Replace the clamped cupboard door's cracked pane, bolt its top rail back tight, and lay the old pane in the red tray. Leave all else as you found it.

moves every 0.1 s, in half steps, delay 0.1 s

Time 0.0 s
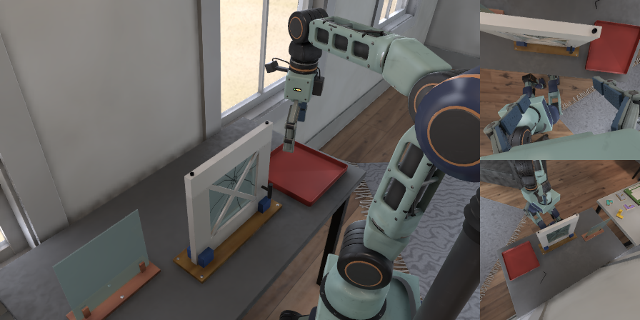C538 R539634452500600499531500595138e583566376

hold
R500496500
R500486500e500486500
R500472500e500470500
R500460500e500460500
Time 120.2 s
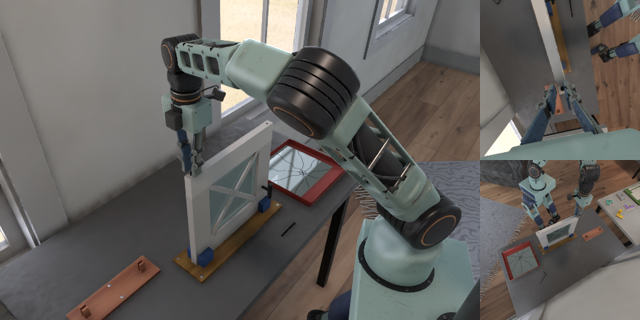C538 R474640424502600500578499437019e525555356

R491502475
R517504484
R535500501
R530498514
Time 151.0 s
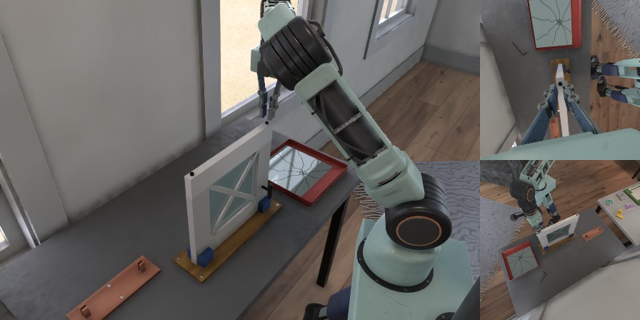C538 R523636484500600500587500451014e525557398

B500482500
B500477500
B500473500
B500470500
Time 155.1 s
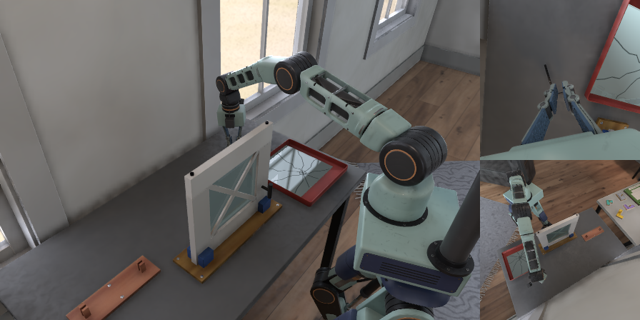C538 R498716546506600499599494487014e542608484

R482514510500502510500e515514511
R493508506501502506500
hold
hold
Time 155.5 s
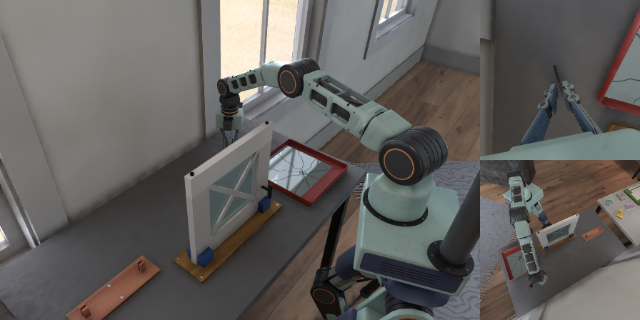C538 R495719548500600500599500485014e544609486

hold
hold
R500502500
R498504500
R498508500
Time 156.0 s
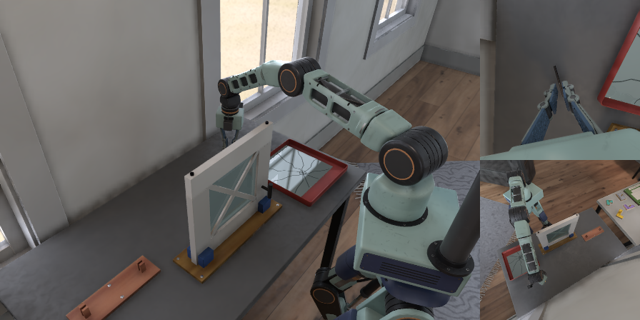C538 R495719548500600500599500485014e544610486

R500510500
R500510500
R500510500
R500512500
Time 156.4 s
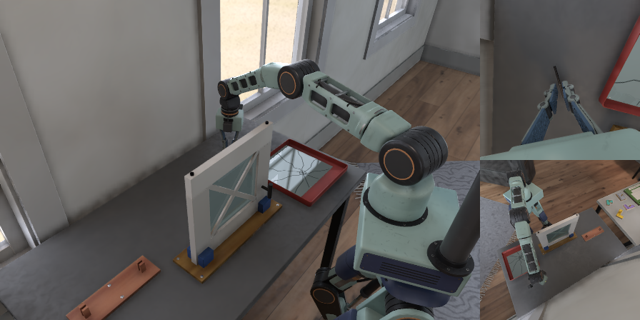C538 R495721548500600500599500485014e544612486

R500512500
R498510502
R498508502
R500510500
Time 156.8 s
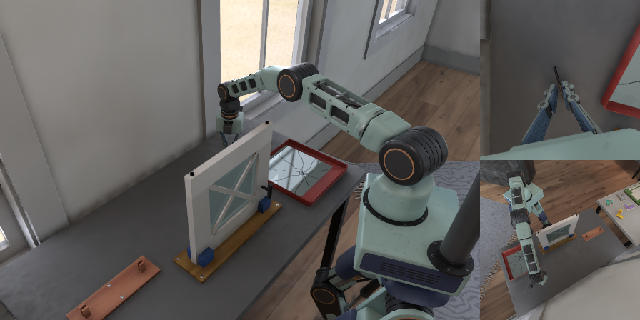C538 R494724548500600500599500485014e543614486

R500512498
R500510500
R500510500
R500500500
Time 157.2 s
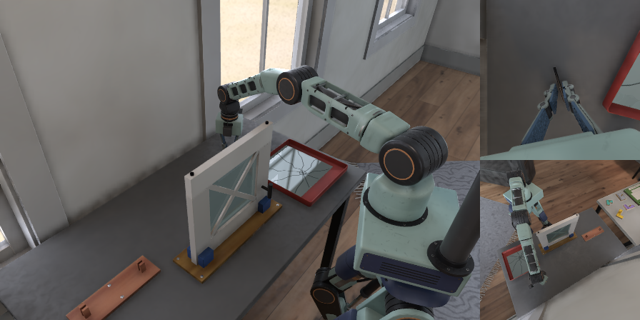C538 R495725548500600500599500485014e543616486

hold
hold
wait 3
R500506500
R500510500500500500493
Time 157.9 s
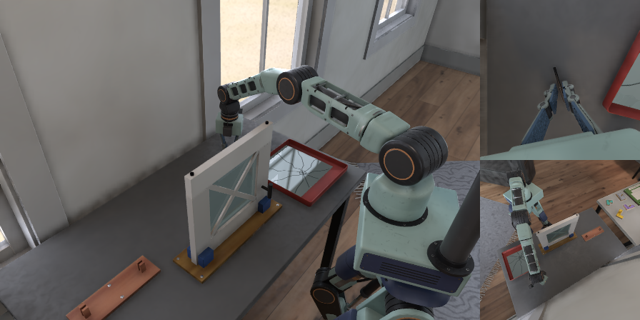C538 R495725548500600500599500485014e543615486

hold
hold
R498508500500500500497
hold
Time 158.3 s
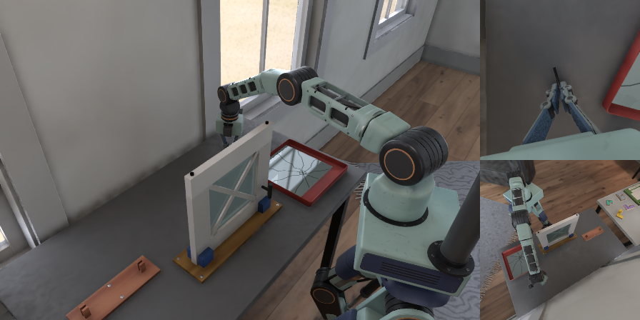C538 R495726548500600500599500485005e543616486

hold
hold
hold
R500498500
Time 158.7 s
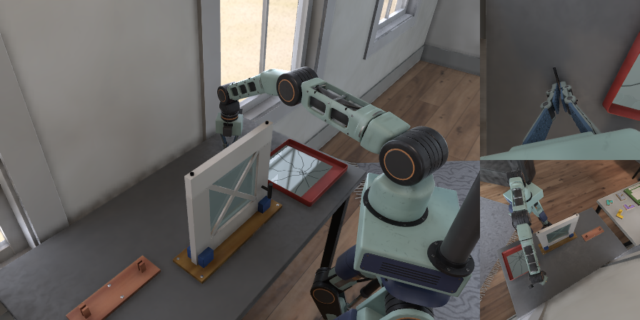C538 R495726548500600500599500485005e543616486

R500484498
R501462496
R505442493500500502500
R513424483498498502500
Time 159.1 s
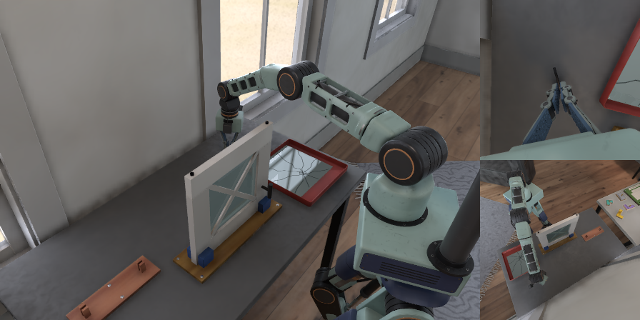C538 R495718547500600500599500485004e544608486

R517410474498496502500
R520398469
R519400467500498502500
R520400469498496502500
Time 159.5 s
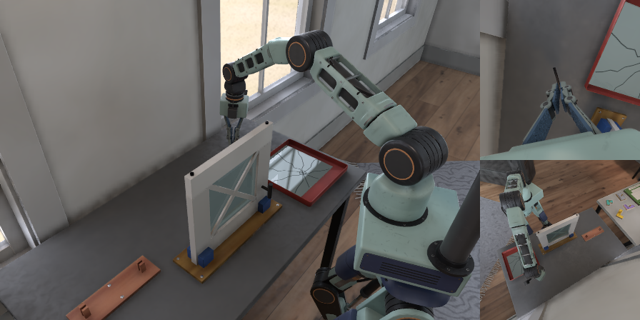C538 R499698541497600501599503487004e548584481

R522398469
R522398469498498500500
R519400467498496500500
R520400469498496500500
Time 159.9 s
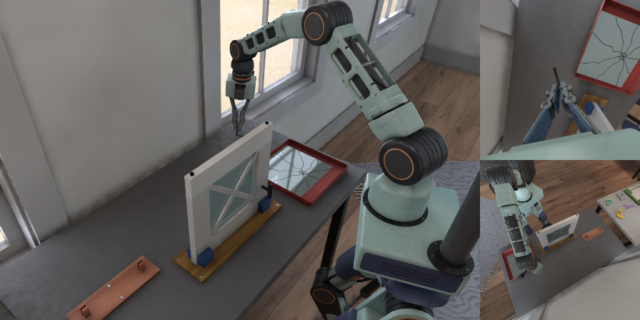C538 R504675534496600500599504490004e555566472

R520398469498498500500
R520398469498498502500
R520400469500496502500
R522398469
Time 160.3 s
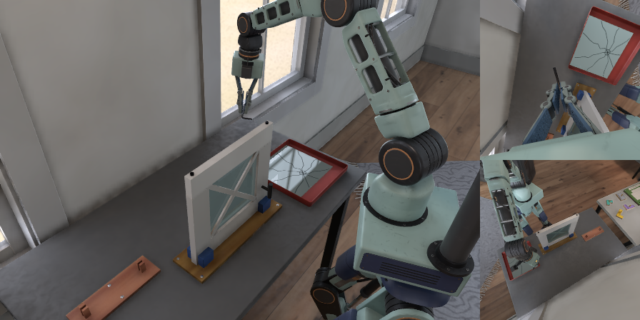C538 R508653527494600501600506492005e564552462

R521400467498496500500
R521402467497496505500
R524406468498496511500
R527428472498498521500
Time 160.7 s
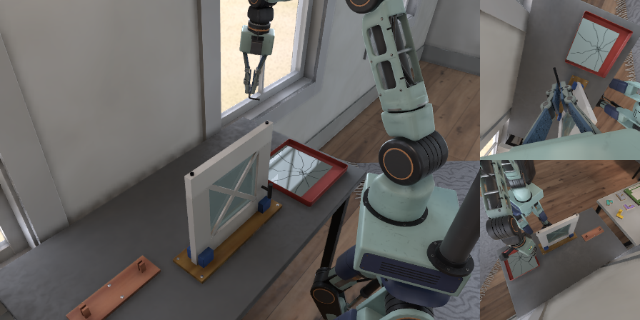C538 R513631520489599500599511495004e573542451

R529452475500498531500
R529478481499498535500
R526494486500498537500
R523504491498498537500
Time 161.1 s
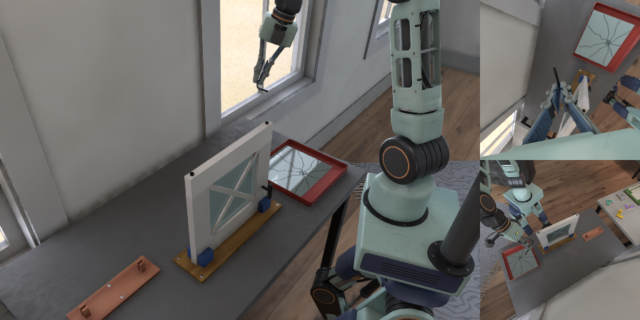C538 R519625515465593500593535496005e585535441

R523506493500498537500
R520506498500498537500
R518506500500498537500
R519506502500498539500
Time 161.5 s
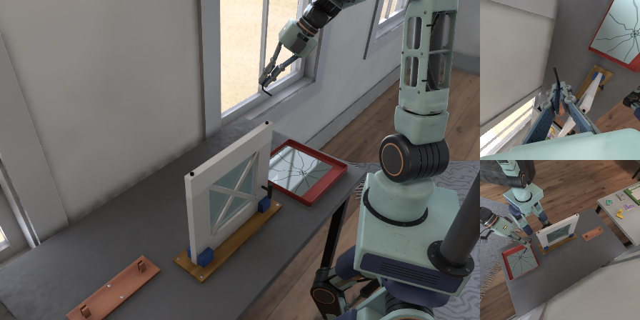C538 R524626514439579499579561497005e592534439

R519504502500498537500
R517504504502498536500
R515506503502498536500e524510536
R516506499500498539500
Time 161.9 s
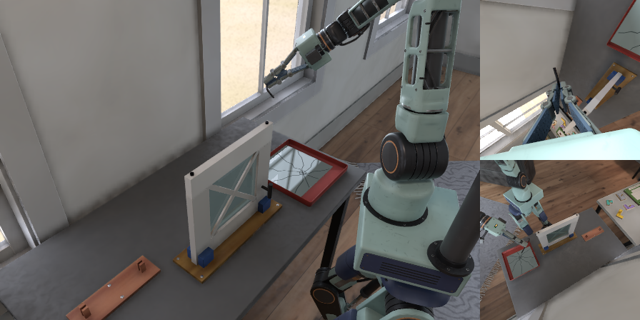C538 R527627515419559499559581498005e596535445

R515504495500498539500
R514506489500498537500
R513508485502500536500
R513508483502500536500
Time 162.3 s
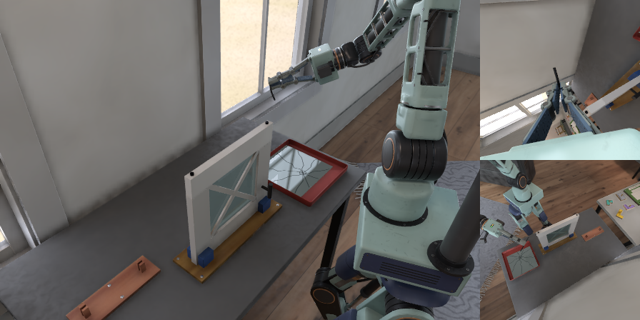C538 R531628513406533499533594499005e601540455

R512508481502498536500
R512508481499498535500
R510506481501498533500
R507504486501500524500
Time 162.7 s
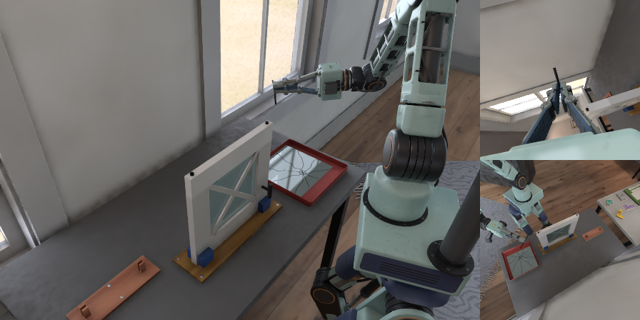C538 R533629509400507498507600500005e607548467

R505504493499500515500
R503502495499498506500
hold
hold
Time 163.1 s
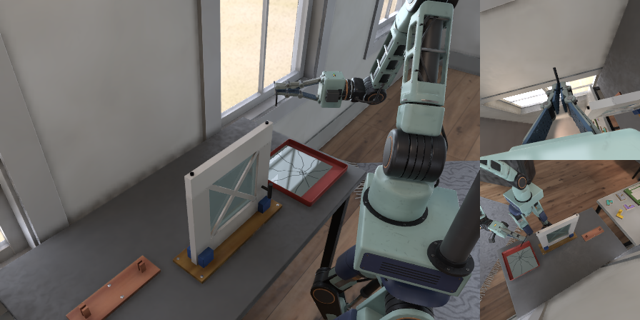C538 R534630508400500498500600500005e609551471

hold
R494502493
R490502484
R481504467
R474506455
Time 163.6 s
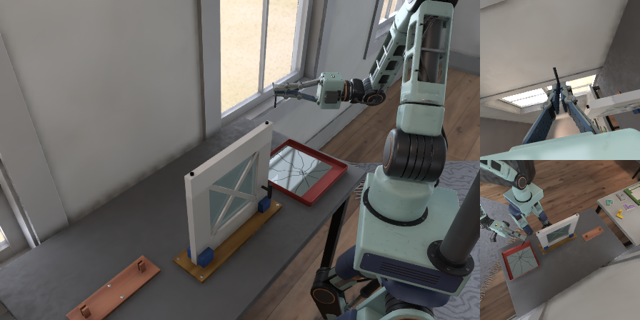C538 R532630504400500498500600500005e608550470

R471508451
R474512456
R484516473
R494518491
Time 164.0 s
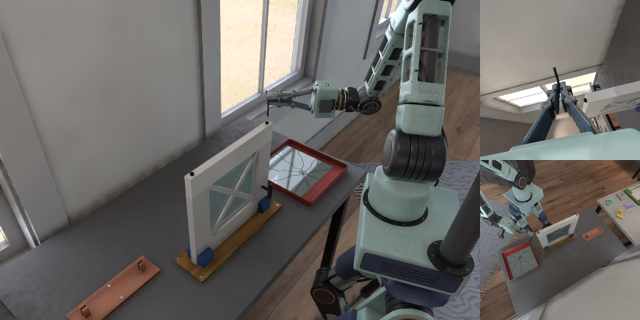C538 R527633495400500498500600500005e606549470

hold
hold
hold
R500502500
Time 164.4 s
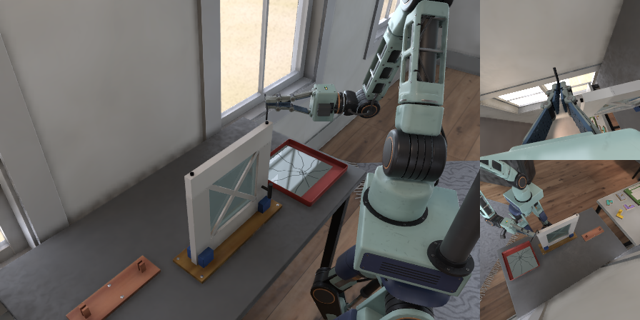C538 R527634495400500498500600500005e606550471

R502504500
R504506499
R504506499
R502506500
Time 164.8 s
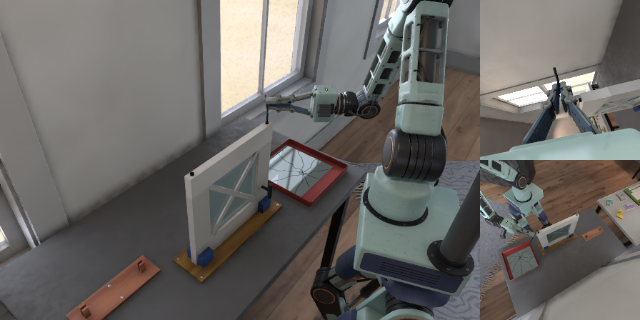C538 R527635495400500498500600500005e606551472

R502506500
R500506500
R500508500
R500506500
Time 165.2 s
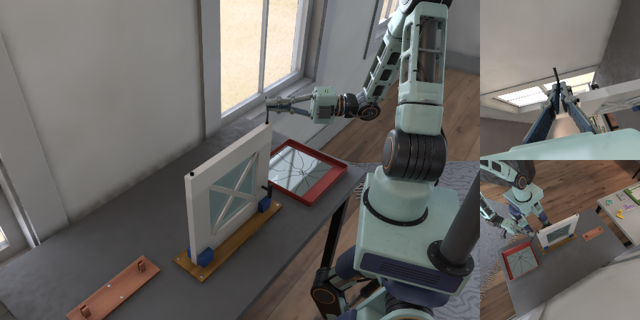C538 R527637495400500498500600499005e606552473

R500506500
R500500500
hold
hold
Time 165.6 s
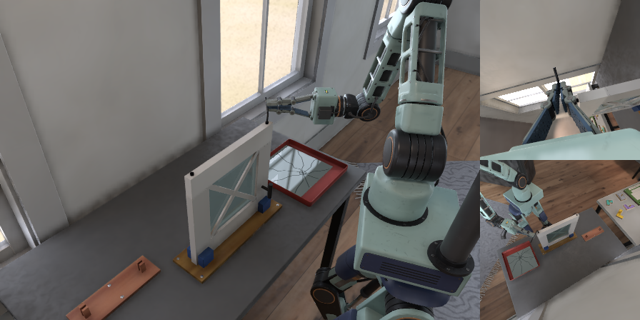C538 R528637495400500498500600499005e606552474

hold
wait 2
R500500498500500500516
hold
hold
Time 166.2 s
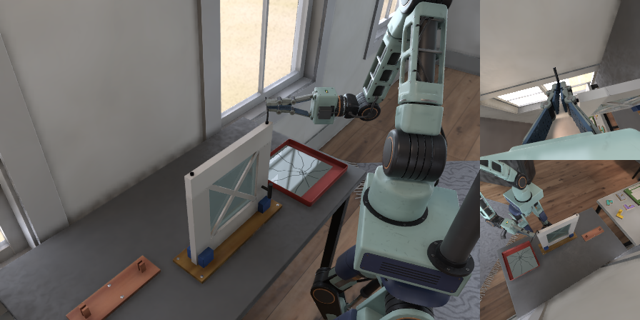C538 R527637495400500498500600499012e606552473

hold
R500500500502500498500
R498500502501500494500
R497498503499500486500
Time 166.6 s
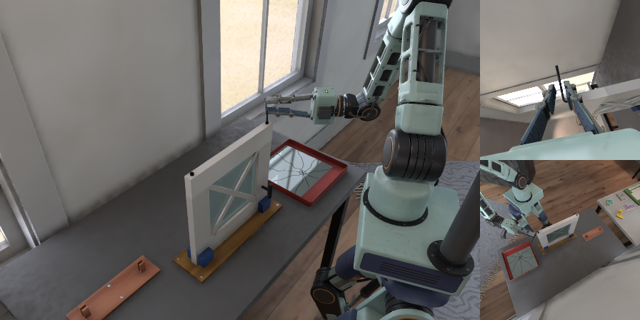C538 R527637495400501498501600500022e606551472

R497498503499500476500
R496498501498500470500
R497500503497500466500
R497500505498500464500
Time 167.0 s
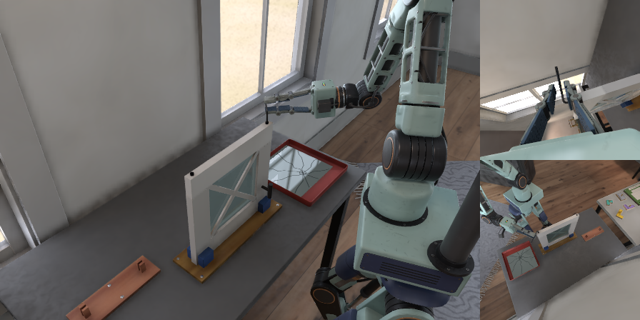C538 R526637495402520497520598498022e601542458

R495498503498500464500
R494500501498500464500
R496500501498498464500
R498498502498498464500
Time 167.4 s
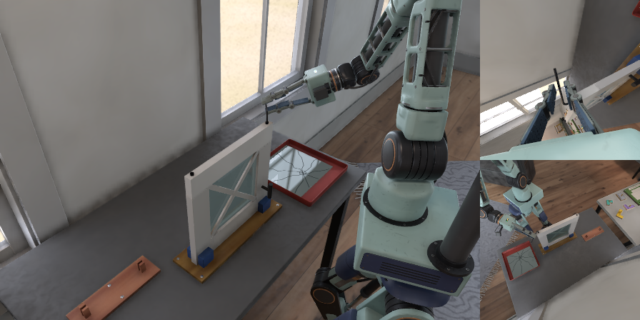C538 R525637496411546496546589497022e597535443

R498498502498500464500
R496498501496500464500
R496498501496498464500
R496498501498498464500
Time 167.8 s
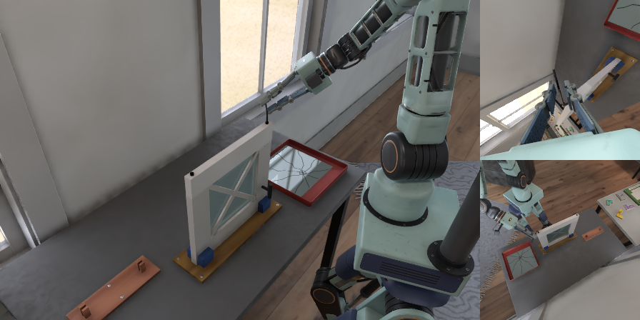C538 R525636496428569494569572497022e594532434

R496498501498498464500
R496498499496498464500
R496498501496498464500
R496500499498498464500
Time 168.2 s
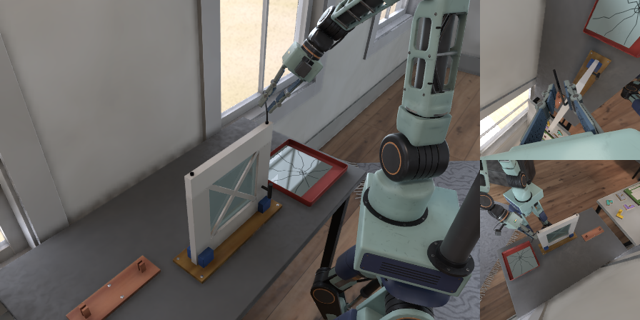C538 R524636496449586492586550497022e592532433

R496500499498496464500
R496500499496496464500
R496502501496498464500
R496502501499498466500
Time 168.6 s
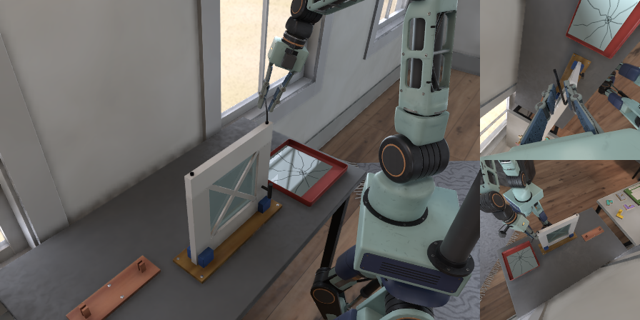C538 R523636496475596489597525499022e586534438

R496500501499496467500
R498500500498496474500
R498500500498498482500
R500500500500500492500
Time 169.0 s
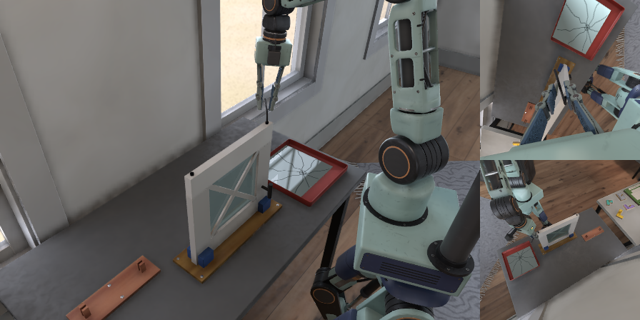C538 R523636497498599488600502502022e579537444

hold
R500500500500500500500
hold
R500502500500500500478
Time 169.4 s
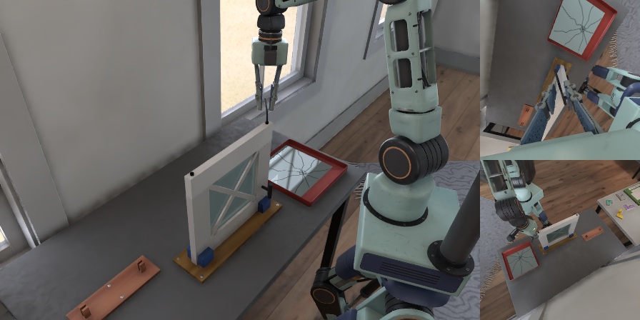C538 R523636497500599488600500502022e579537444

hold
hold
hold
hold
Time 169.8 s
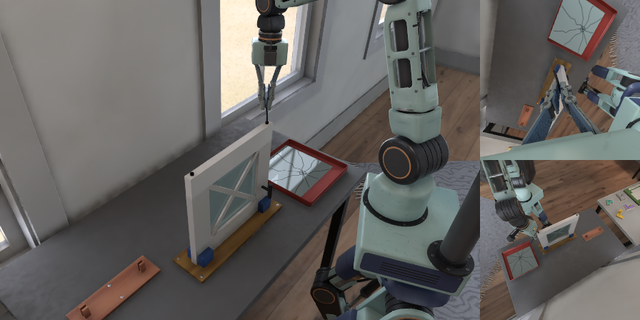C538 R523636496500599488600500502004e579537444

hold
hold
hold
hold
Re489500494
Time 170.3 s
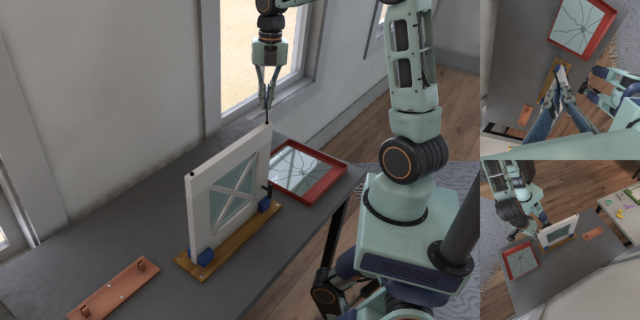C538 R523636496500599488600500502003e579537444

Re481500486
Re478500482
Re478502482
Re476502483
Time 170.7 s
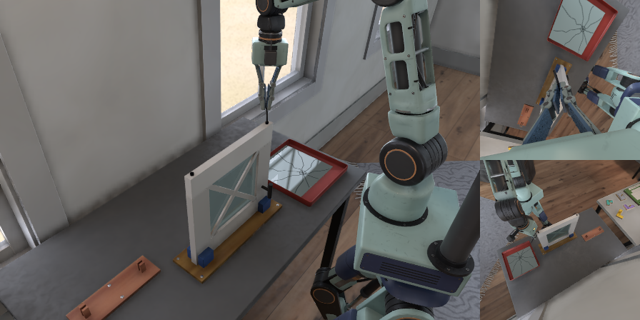C538 R523636496500599488600500502003e575537440

Re476502485
Re476502485
Re474504483
Re473504481
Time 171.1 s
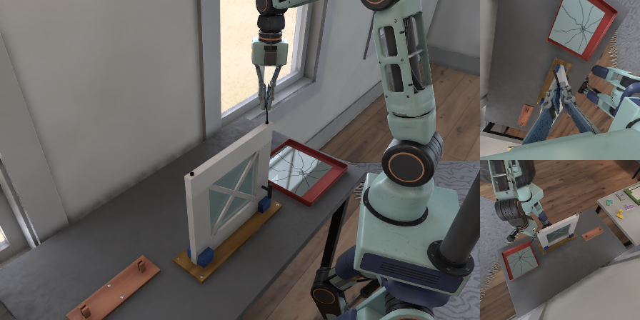C538 R523636496500599488600500502003e569538436

Re471506482
Re470508482
Re470510482
Re467510481
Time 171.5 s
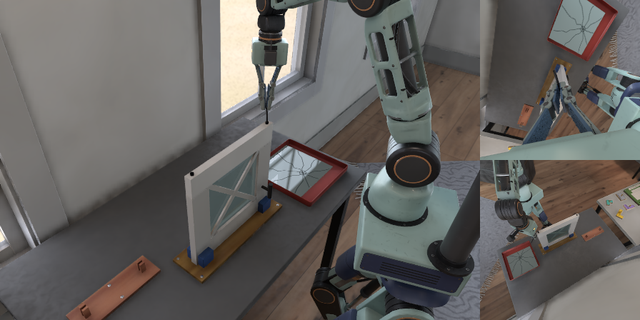C538 R523636496500599488600500502003e563539432

R500500500e463512479
Re463514479
R502500498502504500500
R503498497506508499500
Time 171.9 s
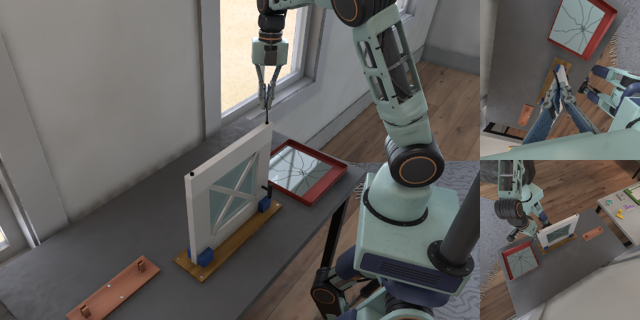C538 R523636496500599489600500501003e557541428

R507496496512514499500
R511496494514522499500
R515498495512530497500
R515500495506534499500
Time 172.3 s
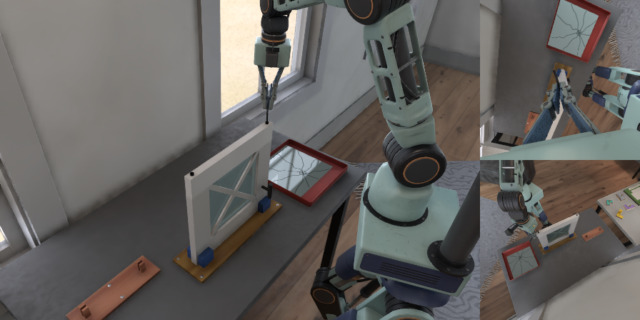C538 R525635495499600499599500485003e563538422

R515500495502536498500
R515500495500538498500
R515500493500538498500
R514500491500538500500
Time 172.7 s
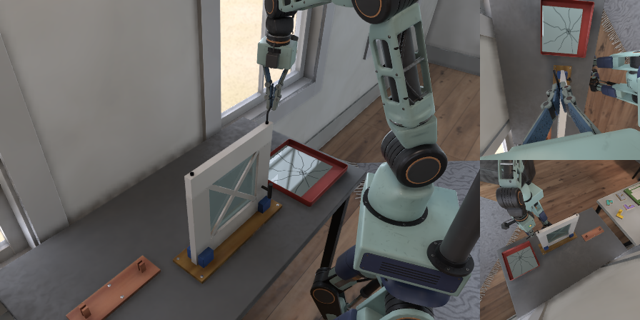C538 R528635495500600500591500459003e565537420

R512500491500538500500
R512500489500538498500
R512500489500538498500
R512500487500538498500
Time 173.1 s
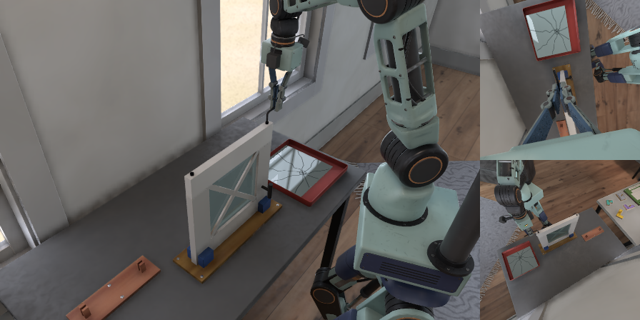C538 R531635493500600500576500436003e566536417

R512502487498538498500
R509500486498538498500
R509500484500540498500
R507500484500540500500
